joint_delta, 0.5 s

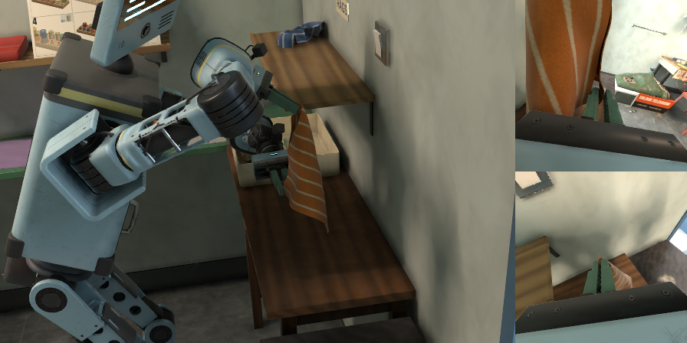R joints 142 29 -91 126 -115 105 106, 482 -121 408, 80 -21 -56, -26 -97 0, 3. L joints 77 24 -70 105 -92 27 -31, 451 -123 201, 8 -97 -22, -100 -8 -1, 11. Torso joints 433. Base. Camera 252 -1578 994, 8 89 -45, 99 -13 -8

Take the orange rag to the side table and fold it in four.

R500500500500500500500502 L501497504490513504486489 B500500500
